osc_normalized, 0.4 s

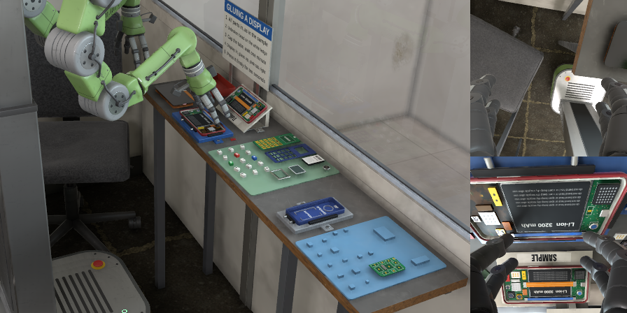R 465 -61 40, 42 -1 -91, 1 100 0, 87, tips 18 -51 146, 18 51 147, -18 51 147, -18 -51 146. L 352 314 78, 0 0 -100, 12 -99 0, 126, tips 18 74 147, 18 -74 147, -18 -74 147, -18 74 147. Base. Camera -406 -1742 961, 43 76 -49, 88 -47 5

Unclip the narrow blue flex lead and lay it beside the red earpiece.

[0.000, 0.001, -0.003, 0.000, 0.000, 0.000, -0.32, 0.004, 0.018, -0.001, 0.000, -0.010, 0.000, 0.000, -0.010, 0.000, 0.000, 0.021, -0.001, 0.000, 0.000, 0.000, 0.000, 0.000, 0.000, -1.00, 0.000, 0.000, 0.000, 0.000, 0.000, 0.000, 0.000, 0.000, 0.000, 0.000, 0.000, 0.000, 0.000, 0.000, 0.000]
